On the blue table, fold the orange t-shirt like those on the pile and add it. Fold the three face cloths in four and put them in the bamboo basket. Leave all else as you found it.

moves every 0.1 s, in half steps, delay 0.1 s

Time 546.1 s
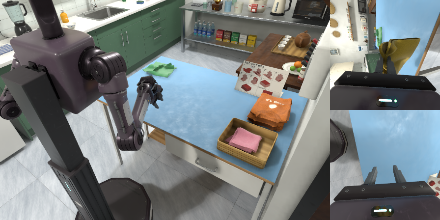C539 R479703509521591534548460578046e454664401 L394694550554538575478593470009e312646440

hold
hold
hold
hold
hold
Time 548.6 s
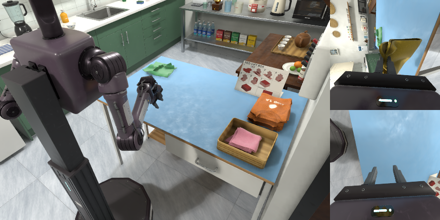C539 R479703509521591534548460578046e454664401 L394694550554538575478593470009e312646440

B504500490
B507499482
B511499474
B514499466
B517499458
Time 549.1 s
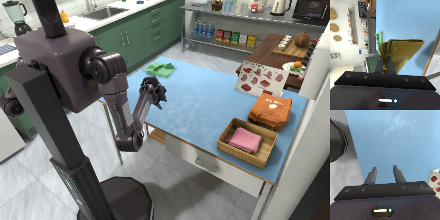C539 R487703505524591533554460574046e454664400 L406694553560538571476593472009e316646450

B519498451
B522497445
B524497439
B526497434
B528496430
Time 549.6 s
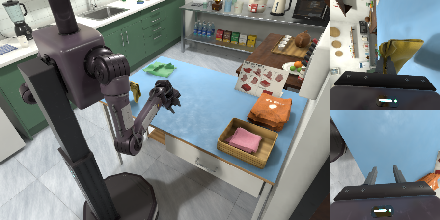C539 R509703491530591527569460560046e454664396 L440694556574538556470593477009e329646475

B530496426
B531496422
B531495420
B532495419
L498498496502500501500 B532496418
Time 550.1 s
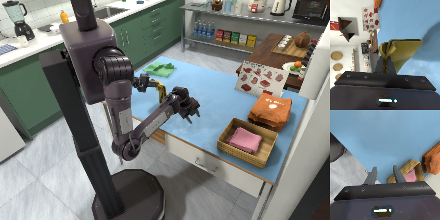C539 R530703469536592518582460540046e452664391 L481695549586538534465593486009e350646497

B532496418
B532495420
B531495422
B530496424
B529497428
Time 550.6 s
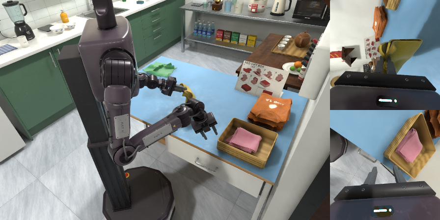C539 R547703433540592505591460510046e447664385 L528695525592538504462592499009e390646521

L497498498 B527497433
B525497437
B522497443
B520497449
B518498456
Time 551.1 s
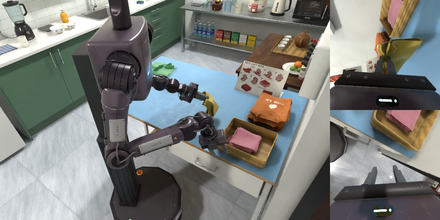C539 R552703408540592496591460491046e444664383 L552695502591538484463592507009e415646527

B515499463
B511499471
B508499479
B505500487
hold
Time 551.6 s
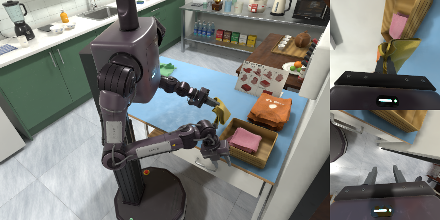C539 R552703393539591491589460480046e442664382 L563695487589538474464593511009e432646529

hold
hold
hold
hold
hold
